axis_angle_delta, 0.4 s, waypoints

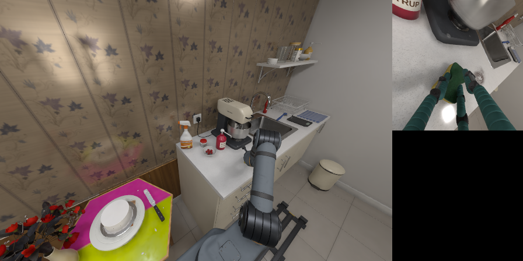R 384 -641 951, 42 -67 -62, 33 -52 79, 38. Base. Camera 14 119 1666, 69 -48 -54, -57 -82 0

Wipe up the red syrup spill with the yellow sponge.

position: -0.1 -0.4 -0.5; rotation: 0.90 0.41 -0.17 0.6; gripper: 3.7
base: 0.0 0.1 0.0
